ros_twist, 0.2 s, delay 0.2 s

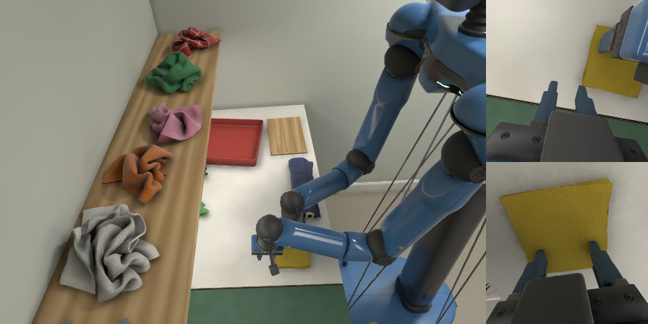R 437 49 775, 0 0 -100, 100 0 0, 66. L 528 134 843, 7 -25 -97, -100 1 -7, 30. Base. Camera 515 775 1855, 6 -73 -68, -100 -1 -8

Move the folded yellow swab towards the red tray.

right_twist: {linear: {x: 0.005, y: -0.017, z: 0.004}, angular: {x: 0.00, y: 0.00, z: 0.00}}
right_gripper: {position: 0.066}
left_twist: {linear: {x: 0.000, y: 0.000, z: 0.000}, angular: {x: 0.00, y: 0.00, z: 0.00}}
left_gripper: {position: 0.030}
cmd_vel: {linear: {x: 0.000, y: 0.000}, angular: {z: 0.00}}
